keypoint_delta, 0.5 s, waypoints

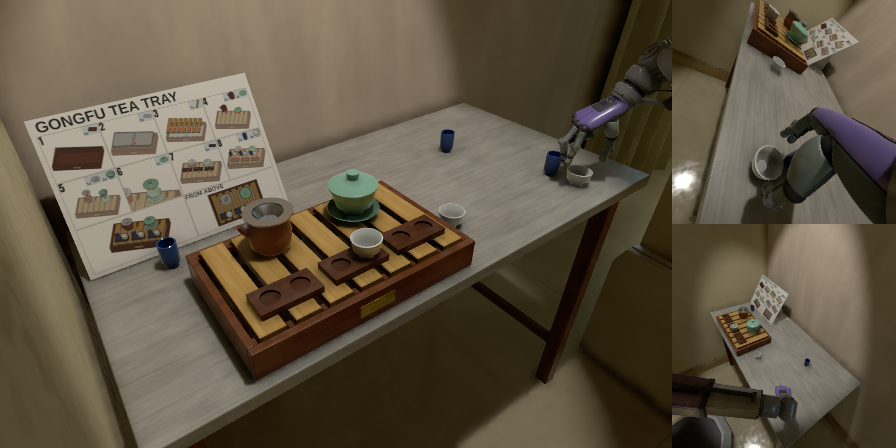R 543 504 946, 0 100 0, -100 0 -7, 69, tips 15 6 122, 23 90 123, 7 90 123, -8 32 78, -18 32 70. Base. Camera 575, -2 58 82, 100 3 0

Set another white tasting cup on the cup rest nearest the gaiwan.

R498536500506500499497501499t500499500i500500500m500500499r500500499l500500500 B500500500
